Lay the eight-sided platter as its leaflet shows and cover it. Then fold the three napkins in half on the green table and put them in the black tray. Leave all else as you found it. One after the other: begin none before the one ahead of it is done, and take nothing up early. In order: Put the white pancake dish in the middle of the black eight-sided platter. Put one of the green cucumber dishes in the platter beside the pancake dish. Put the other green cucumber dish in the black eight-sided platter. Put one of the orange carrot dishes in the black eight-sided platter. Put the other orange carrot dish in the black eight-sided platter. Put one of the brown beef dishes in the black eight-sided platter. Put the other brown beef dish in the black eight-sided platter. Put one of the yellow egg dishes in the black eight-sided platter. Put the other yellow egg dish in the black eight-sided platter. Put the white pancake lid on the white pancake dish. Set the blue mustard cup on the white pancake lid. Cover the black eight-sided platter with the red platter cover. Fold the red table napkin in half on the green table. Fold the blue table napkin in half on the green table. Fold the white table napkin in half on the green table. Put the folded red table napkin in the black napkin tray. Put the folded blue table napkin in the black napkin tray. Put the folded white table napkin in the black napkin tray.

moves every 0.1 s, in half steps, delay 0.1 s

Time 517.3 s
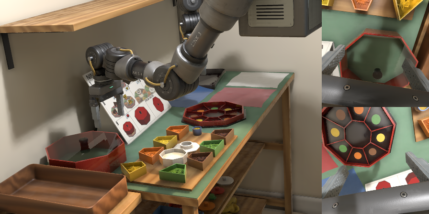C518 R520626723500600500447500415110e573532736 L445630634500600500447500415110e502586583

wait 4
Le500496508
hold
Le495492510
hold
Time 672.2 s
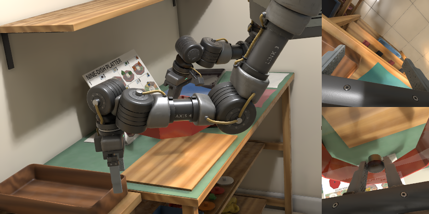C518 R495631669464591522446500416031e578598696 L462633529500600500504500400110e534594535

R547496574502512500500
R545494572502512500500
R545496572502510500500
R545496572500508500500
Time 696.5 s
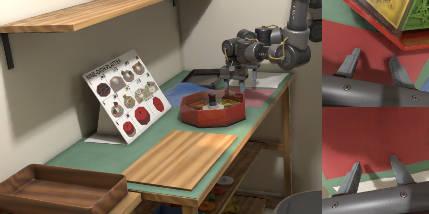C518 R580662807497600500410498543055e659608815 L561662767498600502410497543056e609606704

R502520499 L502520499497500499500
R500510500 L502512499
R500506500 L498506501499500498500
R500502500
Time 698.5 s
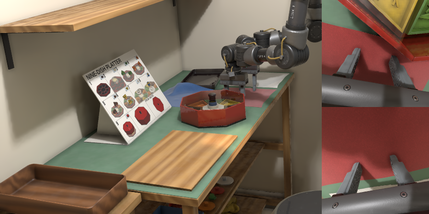C518 R580669807500600500410500543055e657607815 L561669767500600500410500543056e608606706

hold
hold
L500504500
R500506500
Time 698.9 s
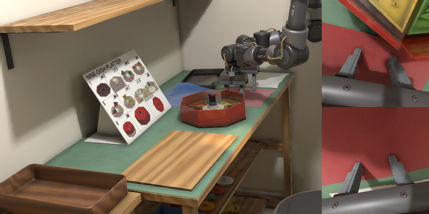C518 R580669807500600500410500543051e657608815 L561669767500600500410500543051e608606706

hold
R500504500500500500494 L500506500500500500494
hold
hold
hold
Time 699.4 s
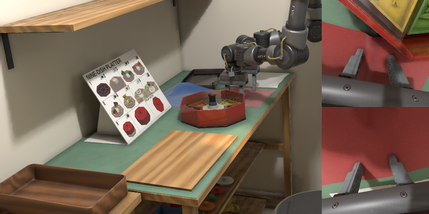C518 R580669807500600500410500543049e657608815 L561669767500600500410500543046e608606706

hold
L500504500
R500506500500500500495 L500504500500500500495
hold
R500504500 L500506500
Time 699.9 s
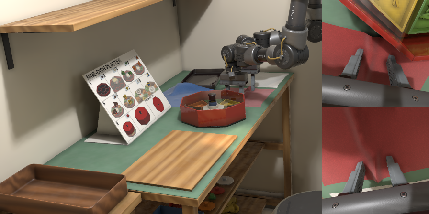C518 R580669807500600500410500543041e657608815 L561669767500600500410500543046e608606706

hold
R500504500500500500494 L499506498500500500494
hold
R500506500
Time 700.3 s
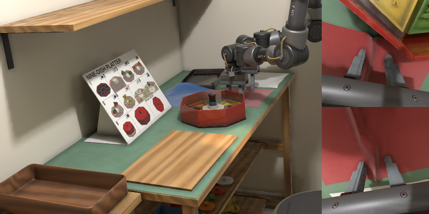C518 R580669807500600500410500543036e657608815 L561669767500600500410500543036e608606706

hold
R500504500500500500495 L499504498500500500495
hold
L498506501
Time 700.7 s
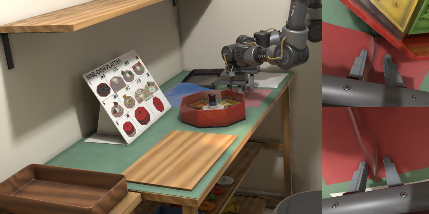C518 R580669807500600500410500543031e657608815 L561669767500600500410500543031e608606706

hold
R498506501500500500495 L497506499500500500494
hold
hold
R498504501
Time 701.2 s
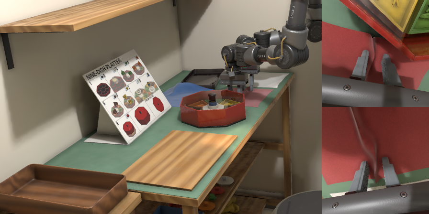C518 R580669807500600500410500543026e657608815 L561669767500600500410500543026e608606706

R498504501500500500494 L497504499500500500495
hold
L500506500
R501506502
R501506502500500500495 L499506498500500500495
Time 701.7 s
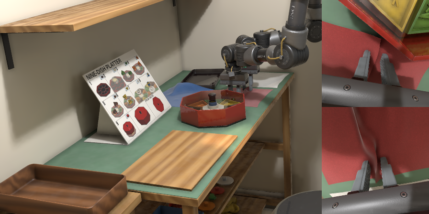C518 R580669807500600500410500543021e657608815 L561669767500600500410500543021e608606706

hold
R498504501
hold
R498506501500500500494 L499506498500500500494
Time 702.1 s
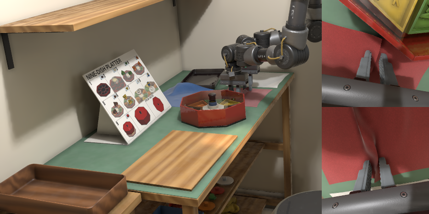C518 R580669807500600500410500543016e657608815 L561669767500600500410500543016e608606706

hold
hold
R498504501
R498504501500500500495 L497506499500500500494
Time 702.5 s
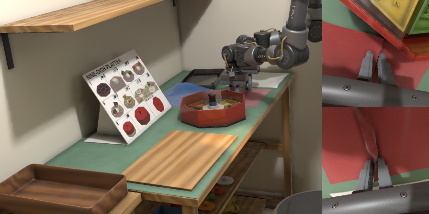C518 R580669807500600500410500543011e657608815 L561669767500600500410500543011e608606705

R498504501500500500495 L497506499500500500494
R501506502
R501506502500500500495
L496504500
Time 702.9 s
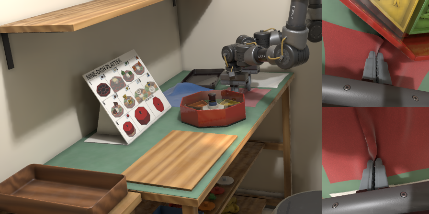C518 R580669807500600500410500543002e657608815 L561669767500600500410500543002e608606705

hold
hold
L498506501
R501504502
hold
hold
R501506502
hold
L498504501
hold
L498506501
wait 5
L498504501
hold
hold
L498506501
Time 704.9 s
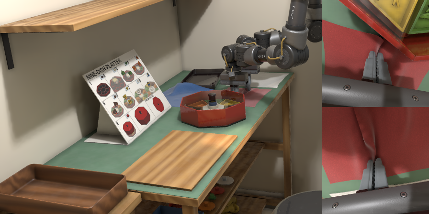C518 R580669807499600500410499543002e657608815 L561669767500600500410500543002e608606706

hold
hold
hold
hold
hold
L498504501
hold
hold
L498506501
hold
hold
hold
hold
hold
L498504501
hold
L497506499
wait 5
L498504501
hold
L498506501
hold
hold
